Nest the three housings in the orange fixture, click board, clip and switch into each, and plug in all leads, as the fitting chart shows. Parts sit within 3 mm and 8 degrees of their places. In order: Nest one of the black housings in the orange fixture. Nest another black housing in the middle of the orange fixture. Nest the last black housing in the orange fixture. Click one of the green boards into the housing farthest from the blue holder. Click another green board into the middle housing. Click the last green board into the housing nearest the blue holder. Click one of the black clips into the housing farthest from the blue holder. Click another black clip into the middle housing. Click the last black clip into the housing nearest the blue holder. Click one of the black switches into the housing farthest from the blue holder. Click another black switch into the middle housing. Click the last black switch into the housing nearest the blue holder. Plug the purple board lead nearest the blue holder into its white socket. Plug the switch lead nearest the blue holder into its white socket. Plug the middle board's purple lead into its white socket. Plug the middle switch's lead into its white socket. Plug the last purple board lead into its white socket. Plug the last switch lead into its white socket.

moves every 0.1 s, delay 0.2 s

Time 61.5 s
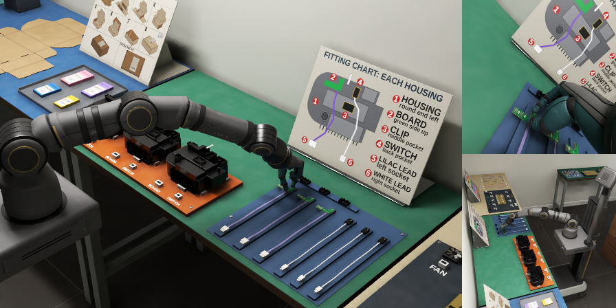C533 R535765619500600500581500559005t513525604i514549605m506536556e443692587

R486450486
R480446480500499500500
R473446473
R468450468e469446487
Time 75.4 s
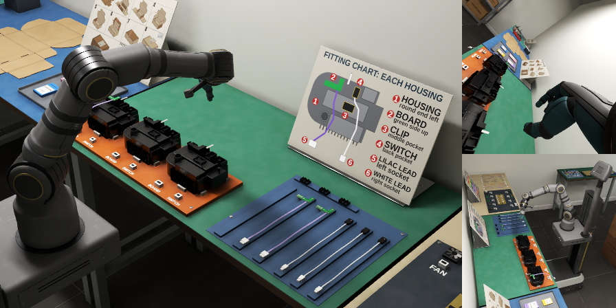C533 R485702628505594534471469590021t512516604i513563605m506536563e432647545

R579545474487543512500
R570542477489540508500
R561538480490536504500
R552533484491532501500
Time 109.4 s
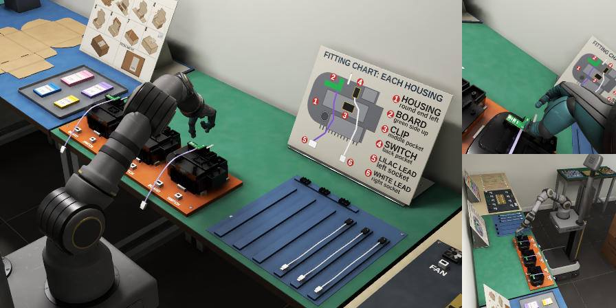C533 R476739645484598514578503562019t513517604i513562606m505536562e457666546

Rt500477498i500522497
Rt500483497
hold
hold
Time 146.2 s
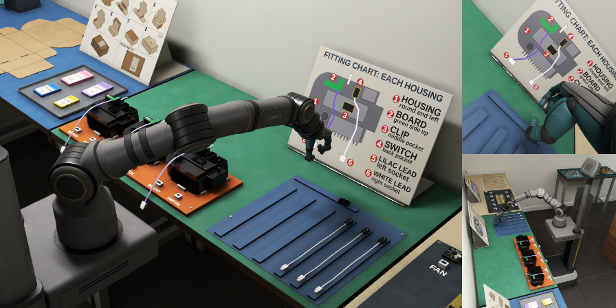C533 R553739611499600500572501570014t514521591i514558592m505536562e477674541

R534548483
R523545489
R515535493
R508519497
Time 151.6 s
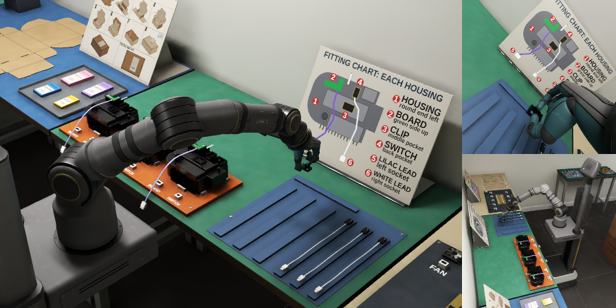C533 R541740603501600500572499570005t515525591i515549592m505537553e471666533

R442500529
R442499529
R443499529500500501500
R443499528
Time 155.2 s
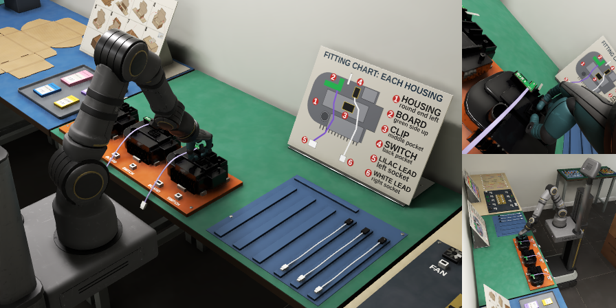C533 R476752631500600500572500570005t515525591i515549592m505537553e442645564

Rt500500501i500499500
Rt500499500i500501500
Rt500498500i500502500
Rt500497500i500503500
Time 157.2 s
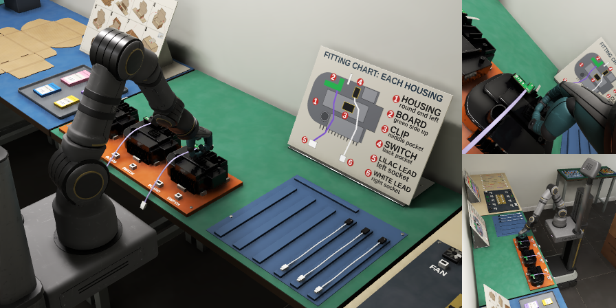C533 R476750631500600500572500570000t515532591i516543592m505536562e441644563

Rt501502498i501497498m500500498
Rm500500497
hold
R501501500t500502499m500500498
R502504500m500500498
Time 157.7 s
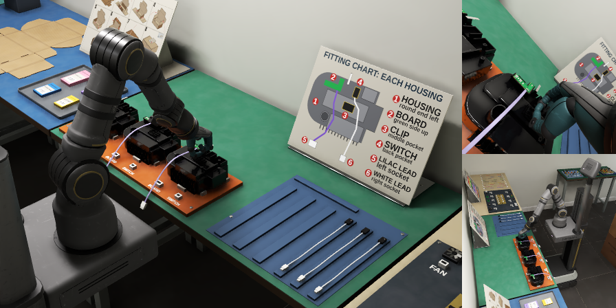C533 R476750631500600500572500570000t515533591i516543592m505536561e441644563

R502507500
R502509500
R501510500
R501511500t500503499i500497499
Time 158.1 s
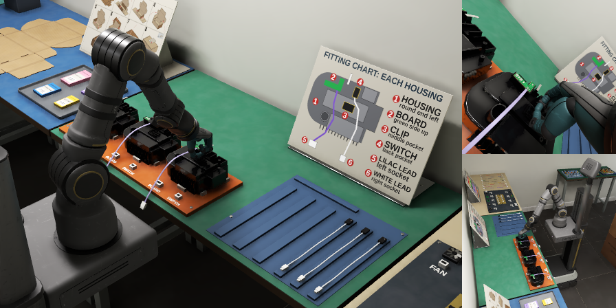C533 R476751631500600500572500570000t515534590i517543592m505537558e442645563

R500511499500500500500t501505498i501495498m500500499
R500510499t501506498i501494498m500500498
Rm500500497
Ri499495499
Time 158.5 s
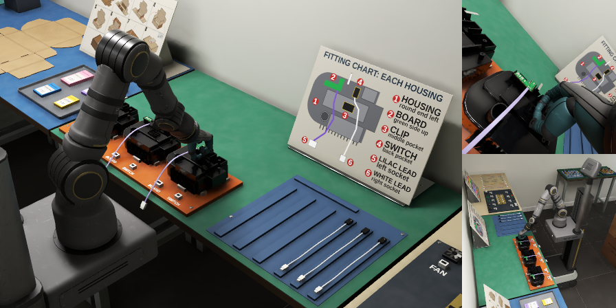C533 R476753631500600501572499569000t515533589i517542590m505537558e444645564

Rm500500498
Rm500501498
R501504499t501505499i500496499m500501499
R501494499t501499501i500503501m500500503
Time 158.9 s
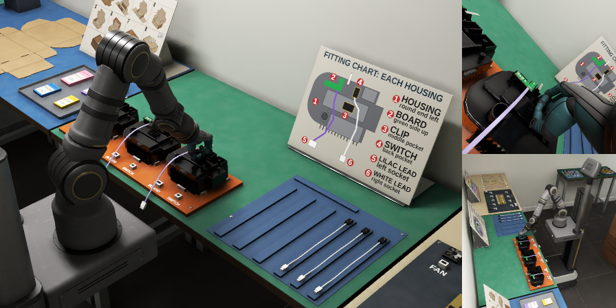C533 R476753631500600501572499570000t514534589i517541589m505537555e444646564

R506481496499503500500t501496502i499508502m500499507
R516466492499508499500t500489501i498515501m500499507
R527462485500513499500i498512501m500500505
R538470479500518499500m500500503
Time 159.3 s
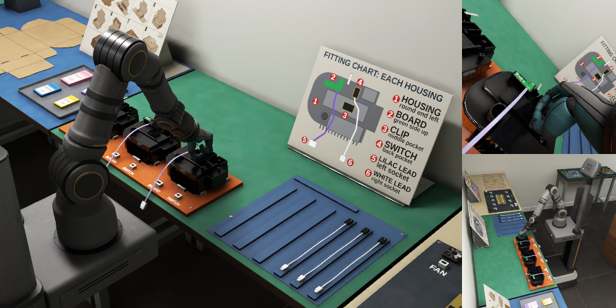C533 R476752631500600500572500569000t514533589i517543590m505537555e441644563

R546482474500521499500
R549491472500522499500
R551496472500522499500
R551499471500523499500
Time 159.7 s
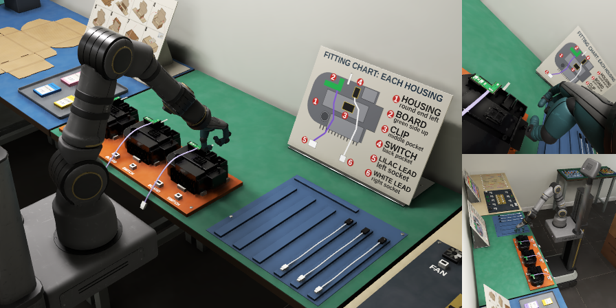C533 R488740624501600500585499553011t514523590i515556592m505536562e436641558

R552500471500523499500
R553500470500523498500
R553500471500523498500
R553500471500523498500
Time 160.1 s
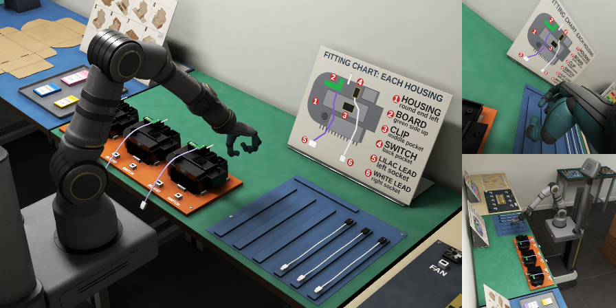C533 R507739614502600500596498528011t514522590i515556592m505536562e441643558

R552499471500523499500e526515501
R552499470499522499500e527517501
R552499470499522499500e528519501
R553500471500522498500e528522504
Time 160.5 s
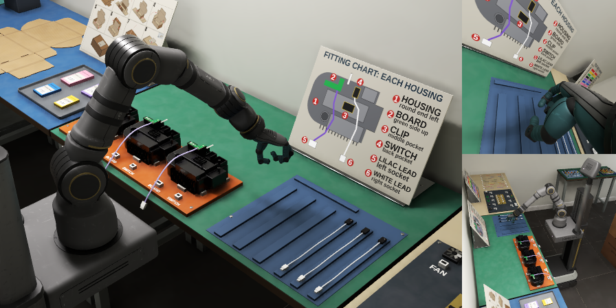C533 R526739603503600499600497499011t514522590i515556592m505536562e450647559

R552501472500523498500e529525505
R550505472500523498500e529530506
R545512475500523498500e529535508
R539522478500522498500
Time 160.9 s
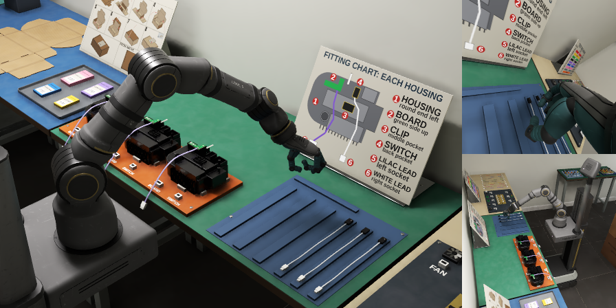C533 R544739593504600498596496472011t514522590i515556592m505536562e460655560

R533533482500522498500
R528544485500522498500
R522545489500520498500
R516538493499516498500
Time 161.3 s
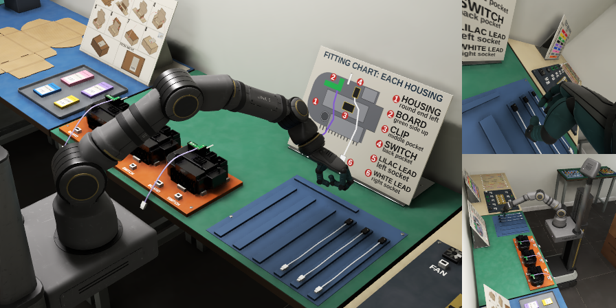C533 R559746584504600496584495446011t514522590i515556592m505536562e471669563

R510524496499510498500
R504512498500505499500
R501504499
hold
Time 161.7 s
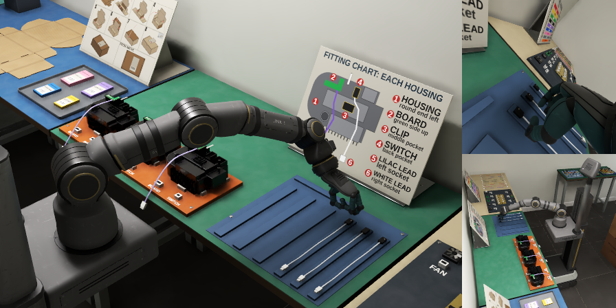C533 R566760581504600495570493429011t514522590i515556592m505536562e477688567

hold
hold
hold
hold
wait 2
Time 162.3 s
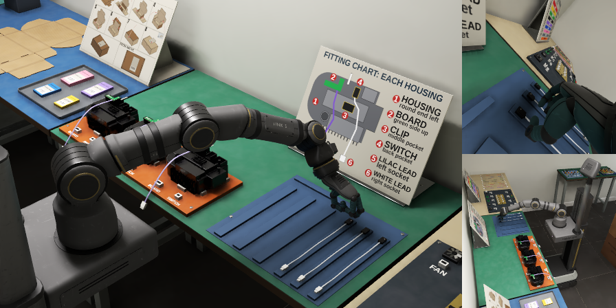C533 R566761581505600495569493428011t514522590i515556592m505536562e477689567

R501505502
R503511503
R505516504
R505516503
R503514503
R501511501
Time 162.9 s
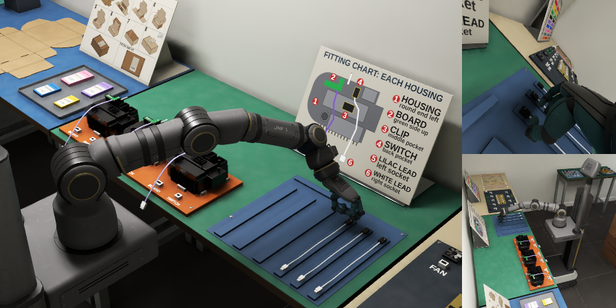C533 R567764581505600495569493428011t514522590i515556592m505536562e478693568

R501507500
hold
hold
hold
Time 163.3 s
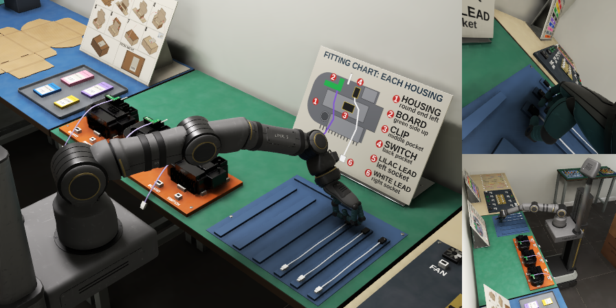C533 R568768582505600495569493428011t514522590i515556592m505536562e478699569

Rt500502500i500497500
Rt500505500i500495500
Ri500495500
Ri501495500
Ri501495500
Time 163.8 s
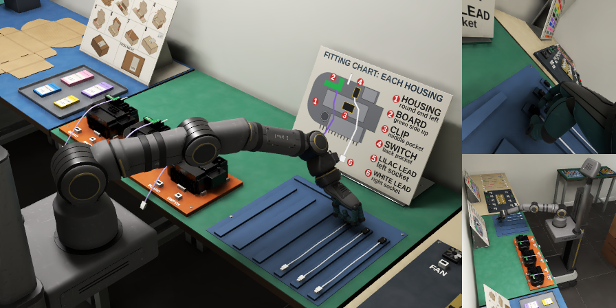C533 R568768582505600495569493428007t514525590i515553592m505536562e478700569

Rt501501500i501495500
Rt501498500i500499500
Rt500500499i500498498m500500499
Rt500502498i500497497m500500498
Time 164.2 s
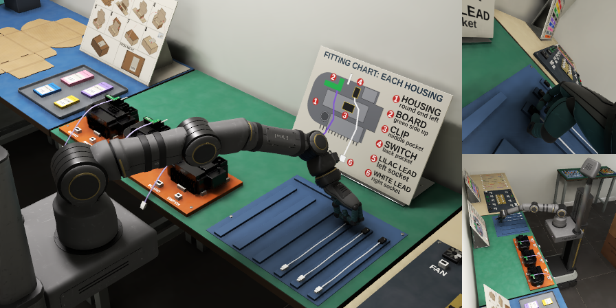C533 R568768582505600495569493428003t514527590i516549592m505536562e478700569

Rt500504498i500496498m500500497
Rm500500497
Rt501505499i501496499m500500497
Rt501506498i501495498m500500497
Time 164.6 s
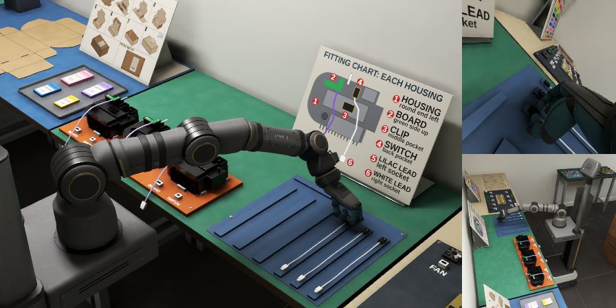C533 R568768582505600495569493428003t515526590i515548591m505536560e478700569

Rt501507498i501494498
R500499500t501508497i501493497m500500497
R499494500
R499487500
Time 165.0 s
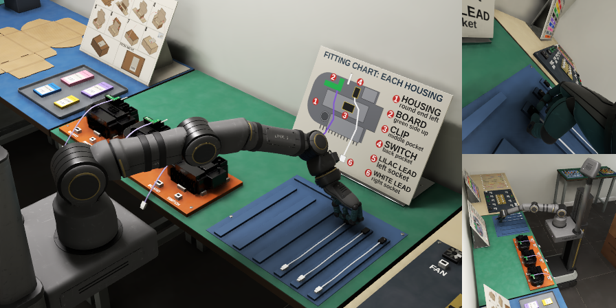C533 R568768582505600495569493428003t515527590i516548592m505536557e478699569

R497473498m500501498
R493461494
R486450487
R479445480e484433482
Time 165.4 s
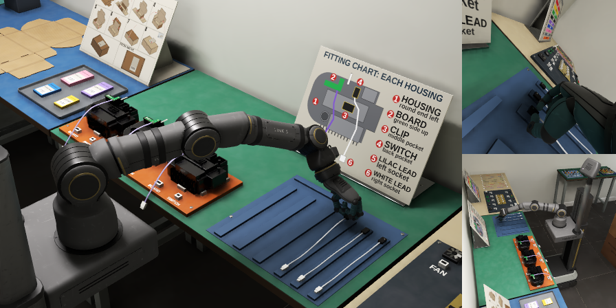C533 R567762582505600495569493428003t515527591i515548592m505537554e478695569

R472446473e477432477
R467449469e471437476
R464453467e466443476
R462454466
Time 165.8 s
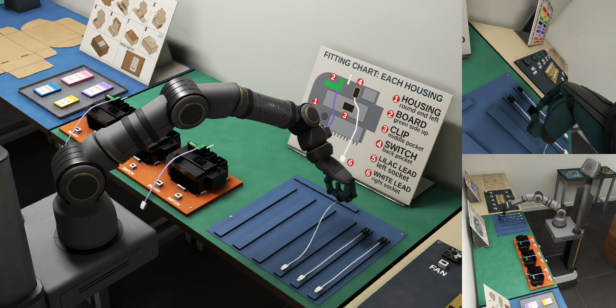C533 R560744574506600495569493428003t515527591i515548592m505537553e472672563

R461455468
R459455469
R455457472
R451460474
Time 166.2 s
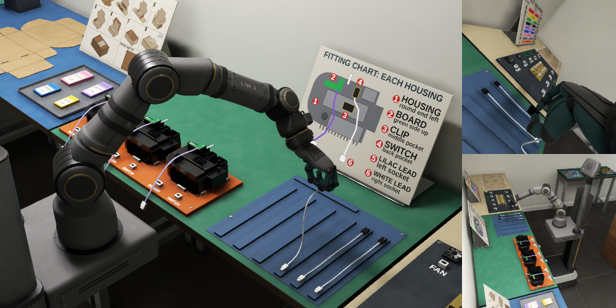C533 R546727563506600495569493428003t515527591i515548592m505537553e459653555

R445467478
R441474483
R440481493
R441486503
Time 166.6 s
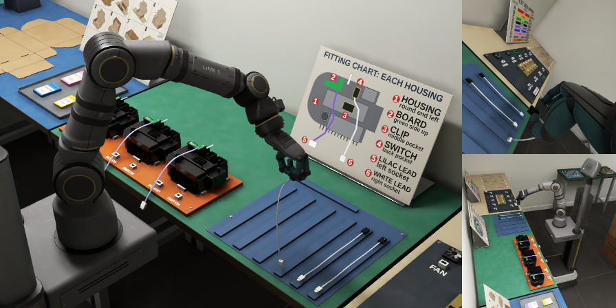C533 R528714554506600495569493428003t515527591i515548592m505537553e439641549

R446491518
R451495530
R455498540
R456499545
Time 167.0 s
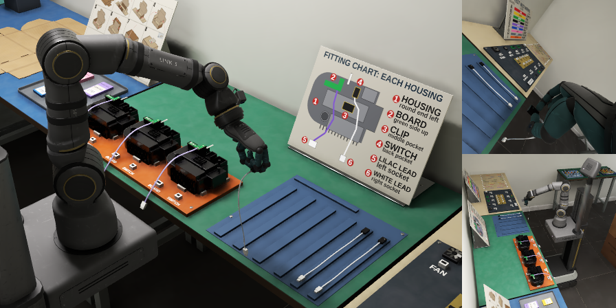C533 R507709556506600495569493428003t515527591i515548592m505537553e418637545

R456500548
R456500548
R458500546
R460500543
